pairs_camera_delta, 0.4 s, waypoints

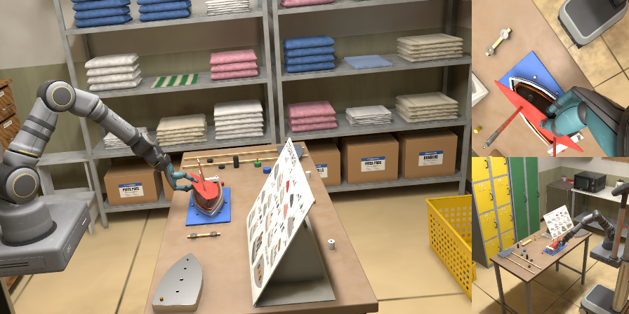R -137 89 1574, 98 14 16, -19 93 32, 0, tips 12 32 104, 17 41 105, 5 43 105. Base. Camera 728, -9 -93 -36

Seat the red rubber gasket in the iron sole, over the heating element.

position x=-5 y=-2 z=-1 rotation rx=+2.2 ry=+1.3 rz=-5.6 thumb thumb_x=+6 thumb_y=+31 thumb_z=-17 index index_x=-2 index_y=-19 index_z=-11 middle middle_x=+0 middle_y=-10 middle_z=-5 | base forward=+0 left=+0 turn_left=+0.0
